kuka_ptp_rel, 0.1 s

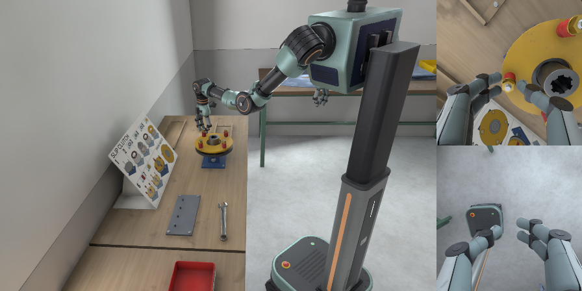R joints -8 28 121 29 -109 105, 362 -322 1040, 0 0 -100, 0 -100 0, 22, tips 0 -20 145, 12 19 146, -12 19 147. L joints 36 7 58 6 -91 -4, 610 296 996, 5 0 -100, -100 1 -5, 22, tips 0 20 145, 12 -19 146, -12 -19 146. Torso joints 931. Base. Camera -561 1053 1699, 70 -51 -50, -60 -80 -4

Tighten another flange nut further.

R: GRIP(21.9)
L: PTP_REL {A1 -0.03, A2 0.01, A3 0.05, A4 0.01, A5 -0.02, A6 0.00}
L: GRIP(15.1)
L: SET_thumb({thumb_x 0.0, thumb_y -1.2, thumb_z 0.0})
L: SET_index({index_x 0.0, index_y 1.2, index_z 0.0})
L: SET_middle({middle_x 0.0, middle_y 1.2, middle_z 0.0})
